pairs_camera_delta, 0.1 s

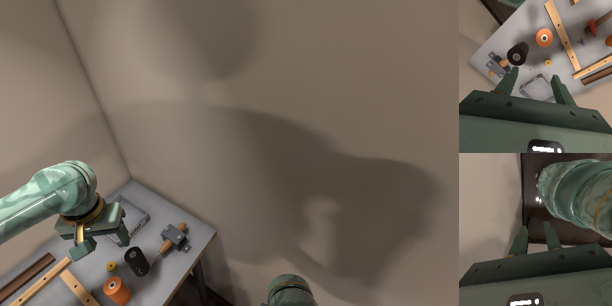R 105 409 511, 0 74 67, -27 65 -71, 33. L -282 210 519, -1 74 67, -99 10 -12, 66. Base. Camera 1518, 0 -75 -66

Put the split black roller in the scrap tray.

R: position x=+0 y=+0 z=+0 | L: position x=+38 y=+7 z=-5 rotation rx=-0.6 ry=+4.3 rz=+3.8
